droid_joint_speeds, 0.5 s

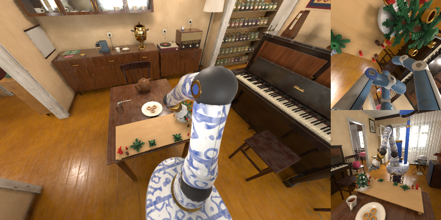R joints 26 17 24 127 -59 46 121, 439 -161 186, 11 -53 -84, 15 -83 54, 36, tips 0 28 102, 21 12 146, -22 12 147. Torso joints 514. Base. Head -18 47. Camera 16 126 778, 65 -21 -73, -31 -95 0

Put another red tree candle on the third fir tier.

[0.08, 0.19, -0.11, 0.29, -0.17, -0.31, 0.51, 0.75, 0.000, 0.000, 0.000, 0.000, 0.000, 0.000, 0.000, 0.000, 0.000, 0.000, 0.000, 0.000, 0.000, 0.00, 0.00]
